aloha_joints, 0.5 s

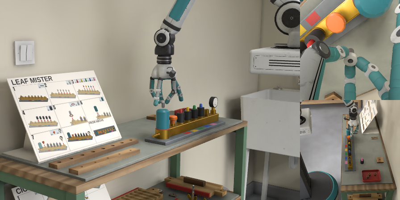R joints -4 38 112 1 30 14, 546 33 158, 0 0 -100, 98 -19 0, 16, tips 0 -16 146, 98 -32 141, 9 13 146, -9 12 146, -89 -29 145. Torso joints 859. Camera -163 1670 441, 42 -89 -16, -90 -43 1
[-0.064, 0.663, 1.955, 0.011, 0.518, 0.244, 0.10, 0.000, -0.016, 0.146, 0.098, -0.032, 0.141, 0.009, 0.013, 0.146, -0.009, 0.012, 0.146, -0.089, -0.029, 0.145, 0.859]

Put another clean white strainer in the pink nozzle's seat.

[0.188, 0.582, 2.084, 0.000, 0.473, 0.002, 0.00, 0.000, -0.005, 0.140, 0.100, -0.033, 0.140, 0.004, 0.004, 0.141, -0.004, 0.005, 0.142, -0.088, -0.029, 0.146, 0.859]
